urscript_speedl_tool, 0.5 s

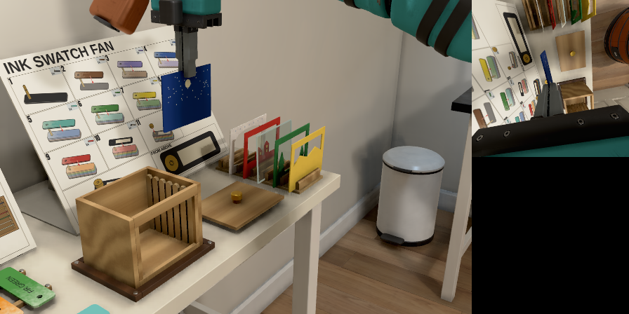R -83 209 887, -2 100 -2, 80 0 -60, 1. Camera 1247, 0 38 92, 100 1 0

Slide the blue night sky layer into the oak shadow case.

speedl(in_tool([-0.229, 0.044, 0.013, 0.00, -0.04, 0.00]), a=5)
rq_move(255)
